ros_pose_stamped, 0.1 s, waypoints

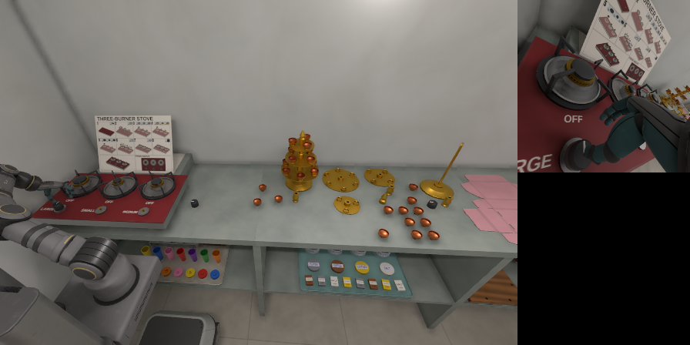R 374 411 988, -4 6 -100, 74 -67 -7, 46, tips 13 10 104, 18 69 105, 4 69 105. Base. Camera -296 -562 1678, 78 9 -61, 8 -100 -4
pose: {position: {x: 0.3743, y: 0.4107, z: 0.9881}, orientation: {x: -0.914, y: -0.404, z: 0.007, w: 0.036}}
gripper: {position: 0.0462}
thumb: {thumb_x: 0.0127, thumb_y: 0.0104, thumb_z: 0.1043}
index: {index_x: 0.0176, index_y: 0.0690, index_z: 0.1052}
middle: {middle_x: 0.0036, middle_y: 0.0695, middle_z: 0.1053}
base: {forward: 0.0000, left: 0.0000, turn_left: 0.000}

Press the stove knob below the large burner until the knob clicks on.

pose: {position: {x: 0.3743, y: 0.4109, z: 0.9878}, orientation: {x: -0.916, y: -0.400, z: 0.006, w: 0.033}}
gripper: {position: 0.0480}
thumb: {thumb_x: 0.0126, thumb_y: 0.0087, thumb_z: 0.1044}
index: {index_x: 0.0176, index_y: 0.0692, index_z: 0.1052}
middle: {middle_x: 0.0037, middle_y: 0.0691, middle_z: 0.1052}
base: {forward: 0.0000, left: 0.0007, turn_left: 0.000}
